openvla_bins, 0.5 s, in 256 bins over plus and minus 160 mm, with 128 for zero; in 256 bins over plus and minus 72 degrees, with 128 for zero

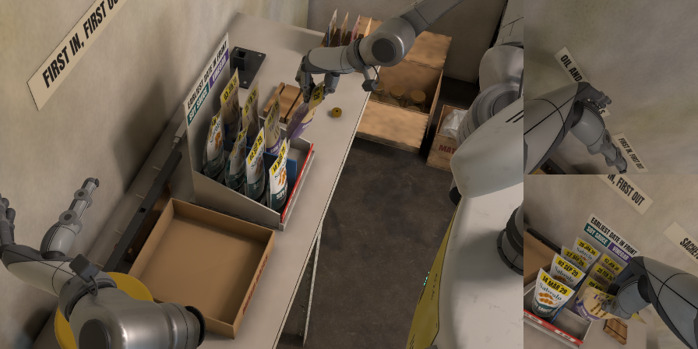R 107 -174 1413, -18 54 82, -92 -39 5, 1, tips 16 38 135, 26 54 136, 6 55 136, -12 52 132. L -274 25 806, -9 -80 59, 97 -21 -14, 104, tips 9 10 133, 25 -112 135, 7 -113 135, -11 -113 131. Base. Camera 1294, 0 -61 -79

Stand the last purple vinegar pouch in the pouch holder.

129 138 140 128 128 128 0 128 128 128 128 128 128 128 128 128 128 128 128 129 128 128 128 128 128 255 128 128 128 128 128 128 128 128 128 128 128 128 128 128 128
